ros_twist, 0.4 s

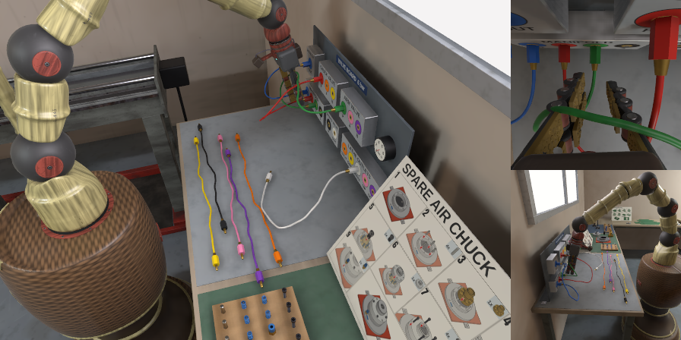R 736 108 889, 24 -5 -97, -15 -99 2, 26. Base. Camera 256 -801 1506, 24 71 -66, 91 -40 -9

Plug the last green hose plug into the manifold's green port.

twist: {linear: {x: -0.157, y: 0.026, z: 0.159}, angular: {x: 0.00, y: 0.00, z: 0.08}}
gripper: {position: 0.026}
cmd_vel: {linear: {x: 0.000, y: 0.000}, angular: {z: 0.000}}
